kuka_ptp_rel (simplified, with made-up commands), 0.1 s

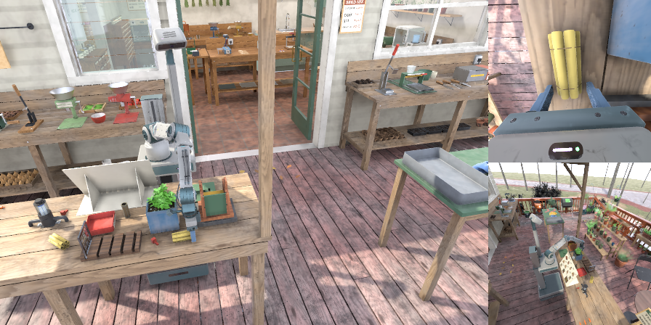R joints -29 66 -29 63 31 58 85, 700 167 23, 0 -1 -100, -100 -6 0, 66. Torso joints 592. Base. Camera 1790 224 1034, -85 16 -51, 20 98 -3

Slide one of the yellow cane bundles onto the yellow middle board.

; hold
